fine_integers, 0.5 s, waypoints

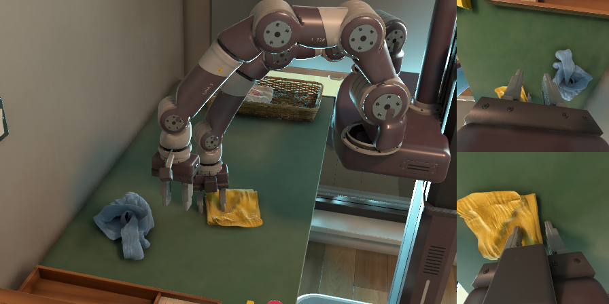R 444 108 794, -5 -1 -100, 94 32 -6, 50. L 470 323 961, 0 0 -100, 100 -9 0, 39. Base. Camera 127 1312 1744, 19 -83 -53, -97 -24 2
44412,10817,79396,-18064,-25245,665,4950,46958,32264,96149,23172,21183,-36,3921,0,0,0

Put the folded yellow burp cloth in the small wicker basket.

43918,10680,79282,-18085,-25269,724,2956,46967,32265,96143,23172,21183,-38,3921,-2,4,2
